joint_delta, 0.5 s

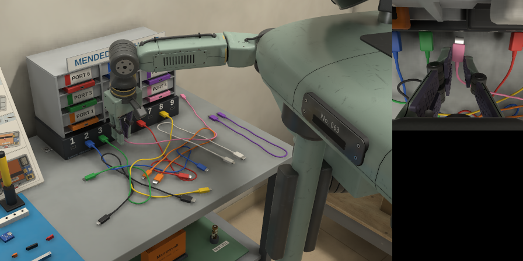R joints 16 103 -91 97 90 -84 59, 717 294 46, 22 2 -98, 39 -92 7, 16. Torso joints 617. Base. Camera -392 490 737, 80 -29 -52, -33 -94 2

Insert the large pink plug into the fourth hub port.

R517484514499505517498484 B500500500
